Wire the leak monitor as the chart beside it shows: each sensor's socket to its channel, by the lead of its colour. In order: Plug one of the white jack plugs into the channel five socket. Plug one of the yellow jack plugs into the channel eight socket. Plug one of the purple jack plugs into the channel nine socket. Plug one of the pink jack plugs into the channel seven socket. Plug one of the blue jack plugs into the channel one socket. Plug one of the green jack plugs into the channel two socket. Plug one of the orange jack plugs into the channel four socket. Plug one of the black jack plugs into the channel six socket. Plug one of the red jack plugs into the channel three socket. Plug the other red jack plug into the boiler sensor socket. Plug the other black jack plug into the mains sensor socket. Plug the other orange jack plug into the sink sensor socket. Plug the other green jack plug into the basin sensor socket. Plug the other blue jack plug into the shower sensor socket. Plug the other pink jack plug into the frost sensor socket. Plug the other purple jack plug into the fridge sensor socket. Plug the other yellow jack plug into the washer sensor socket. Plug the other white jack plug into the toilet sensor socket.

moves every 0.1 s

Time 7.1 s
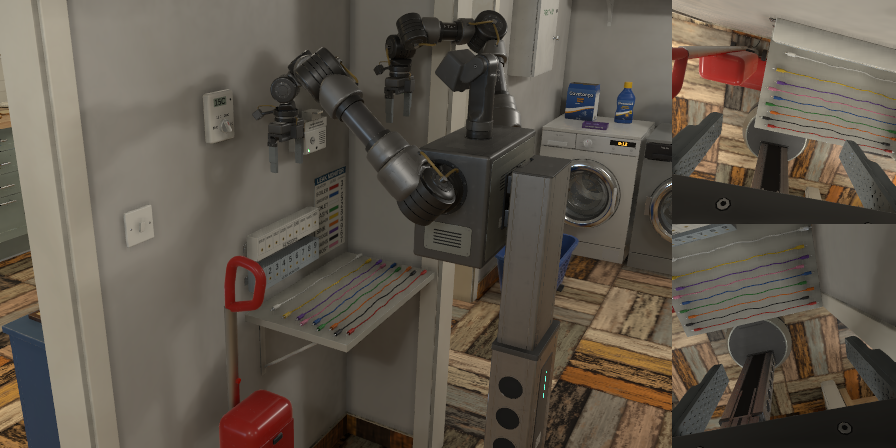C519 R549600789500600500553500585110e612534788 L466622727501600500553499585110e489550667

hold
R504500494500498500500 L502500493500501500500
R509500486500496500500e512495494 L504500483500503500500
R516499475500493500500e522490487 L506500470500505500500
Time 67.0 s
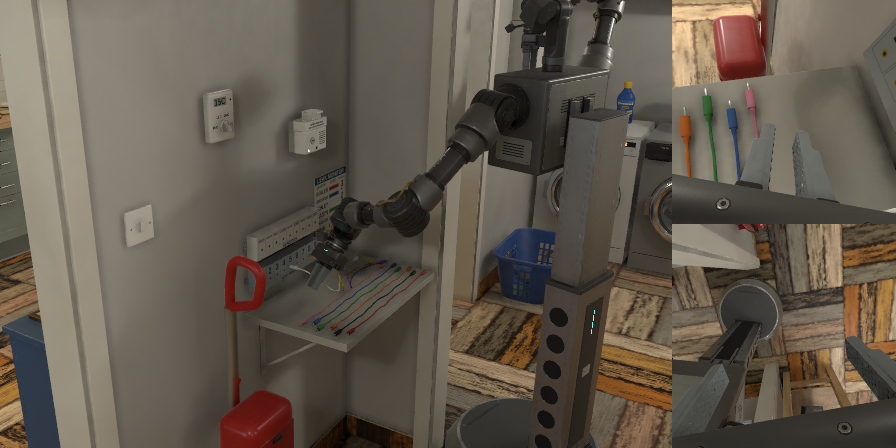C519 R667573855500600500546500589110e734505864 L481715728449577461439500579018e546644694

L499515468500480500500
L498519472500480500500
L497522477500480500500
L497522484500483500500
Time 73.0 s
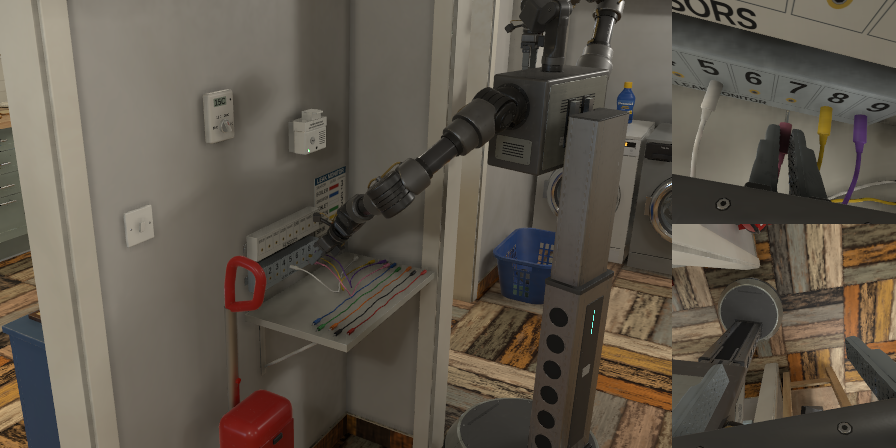C519 R667573855500600500546500589110e734505864 L482712774445577533553500585010e535631693

hold
L501499499500500500500
hold
L500500500
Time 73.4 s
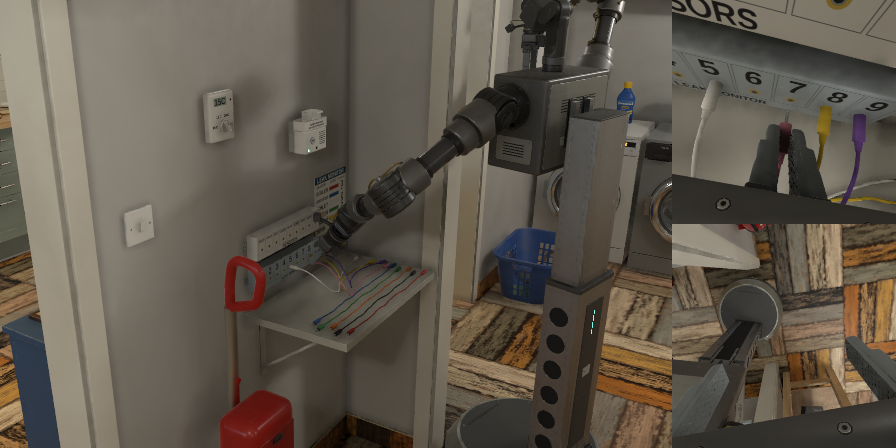C519 R667573855500600500546500589110e734505864 L482712774445577534553500585010e535631693

L498500501
L496500503
L494499504
L493499504
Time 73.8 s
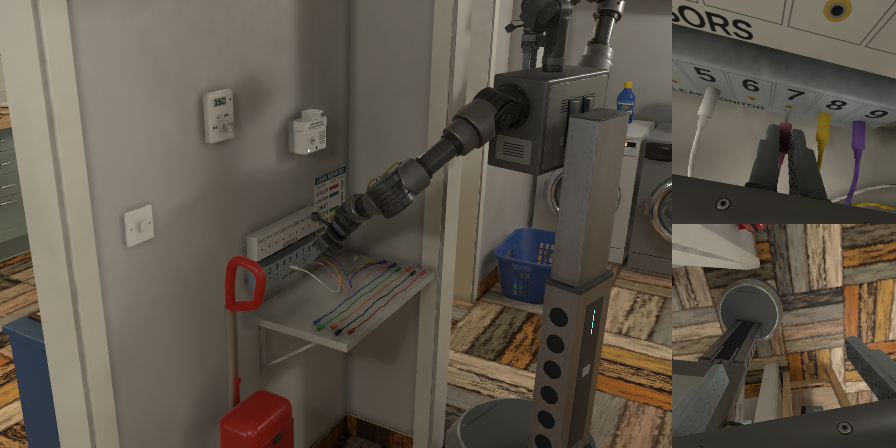C519 R667573855500600500546500589110e734505864 L480712775446577534553500585010e535631694

L492500505
L491500506
L488499507
L486500508
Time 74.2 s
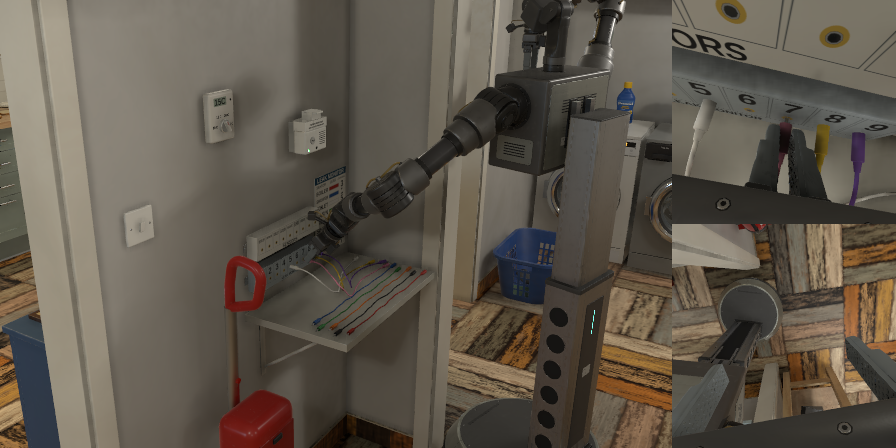C519 R667573855500600500546500589110e734505864 L478712777446577534553500585010e534632697

L487500507
L486500507
L486500508
L486500508
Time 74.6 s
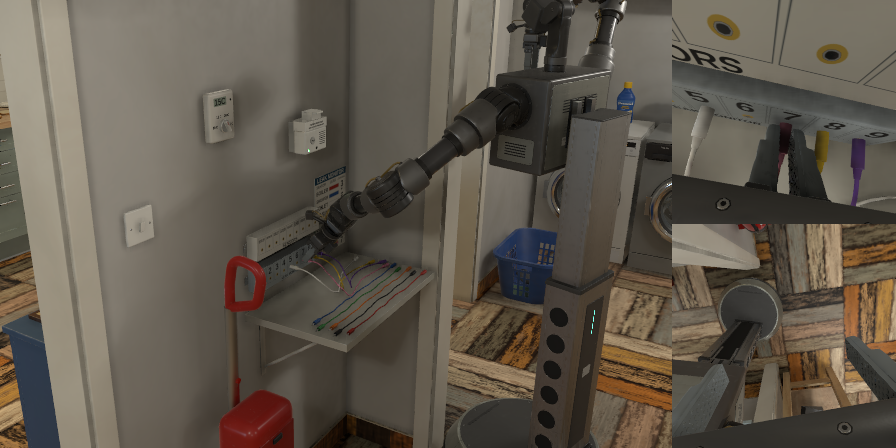C519 R668572855500600500546500589110e734505864 L476712777447578533553501585010e534633699

L491500506
L496500503
L499500501
L500500501
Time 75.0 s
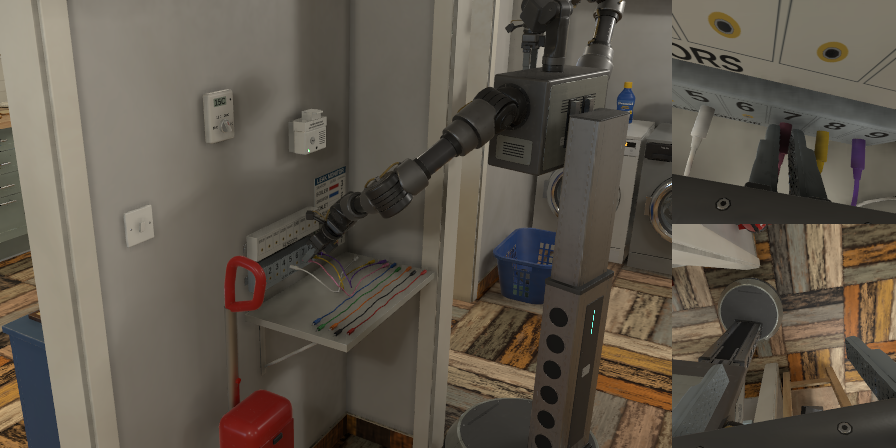C519 R667573855500600500546500589110e734505864 L476712777446577533553500585010e534632698

L501500500
hold
hold
hold
hold
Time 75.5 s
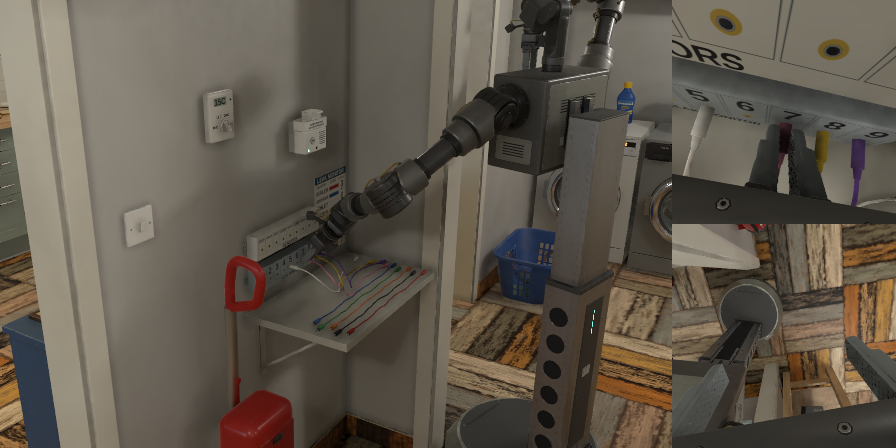C519 R667573855500600500546500589110e734505864 L477712777446577534553500585010e534632698

L501500500500500500512
hold
hold
hold
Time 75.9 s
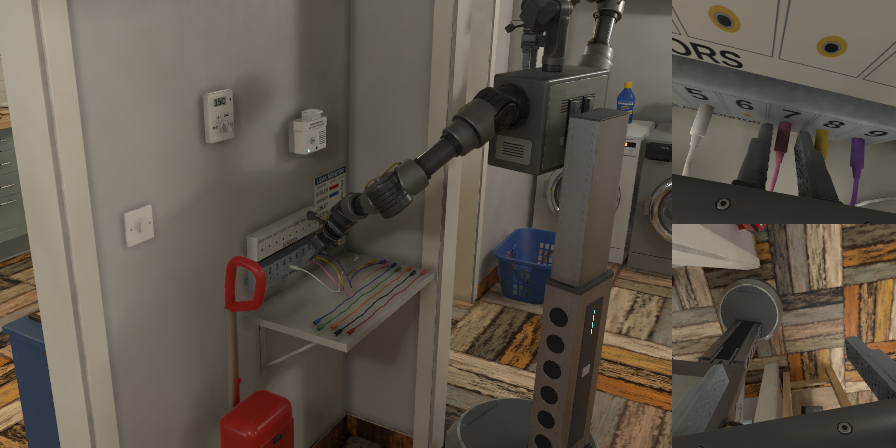C519 R667573855500600500546500589110e734505864 L477712777446577534553500585022e534632697

L502494496500499500500
L506485490500497500500
L509482481500492500500
L509489471500486500500e501487482
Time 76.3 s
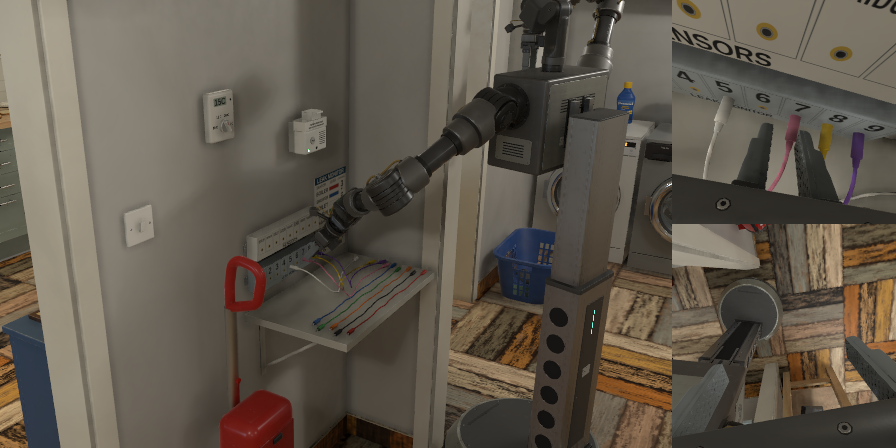C519 R667573855500600500546500589110e734505864 L479707772443577529546500589022e534629693

L509497464500482500500
L508500461500480500500
L508501461500480500503
L509502462500480500500
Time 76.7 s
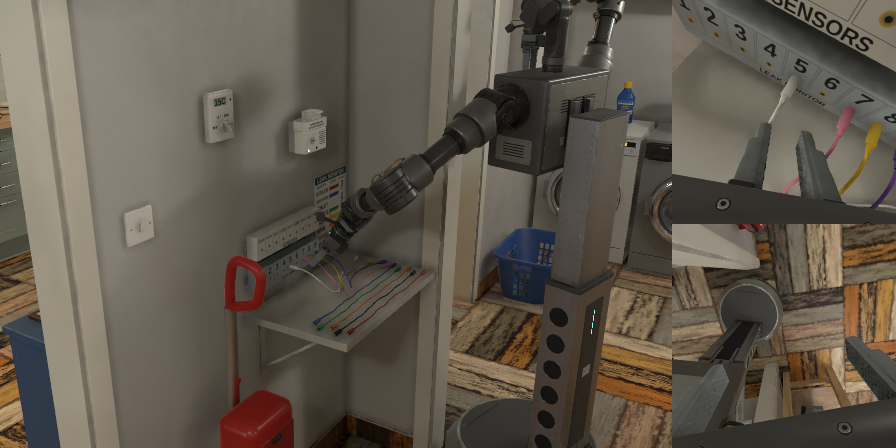C519 R667573855500600500546500589110e734505864 L482706756438577513520500598025e536626686

L509504462500480500500
L509506463499480500500
L509509463499480500500
L510511464500480500500
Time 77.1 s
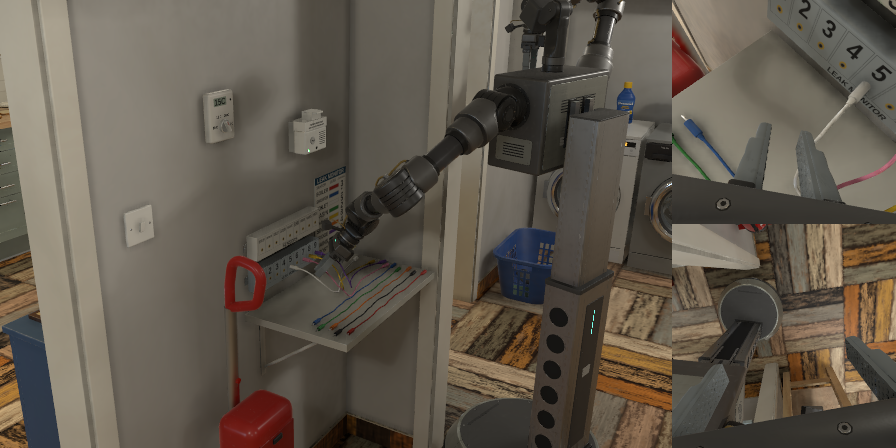C519 R667573855500600500546500589110e734505864 L486709741436577495493500600025e539626682

L510513465500480500500
L510515465499480500500e509510498
L509517465499480500500e510513499
L508517467500480500500
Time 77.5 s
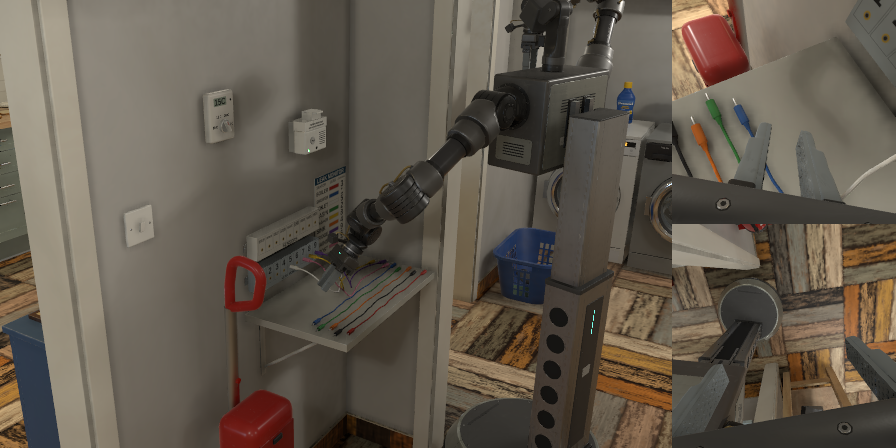C519 R667573855500600500546500589110e734505864 L489715727440577478465500594025e543630681

L507520470500480500500
L503523475500481500500
L499524481499482500500
L496522488499485500500
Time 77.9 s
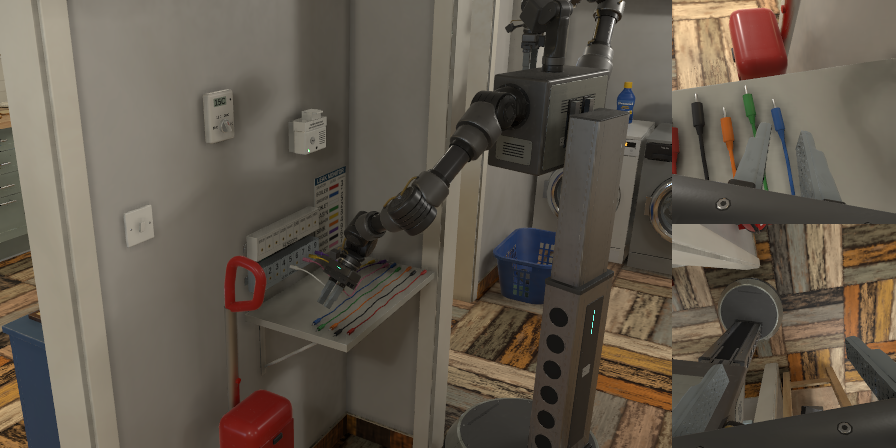C519 R667573855500600500546500589110e734505864 L490724717448577463442500582025e548639683

L496516494500490500500
hold
hold
hold
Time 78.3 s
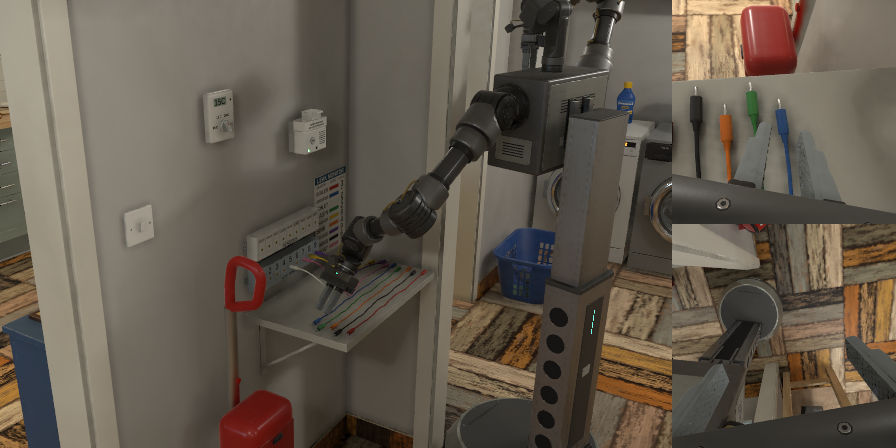C519 R667573855500600500546500589110e734505864 L489727716450577460437500578025e549643687

hold
L500500500
L497504498
L493510494
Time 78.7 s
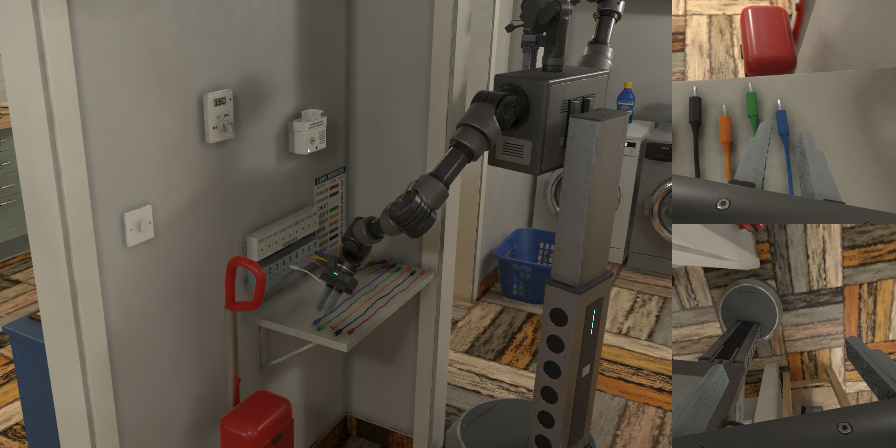C519 R667573855500600500546500589110e734505864 L488728716450577460437500578025e549642687

L490514491
L491515491
L493511494
L497507497
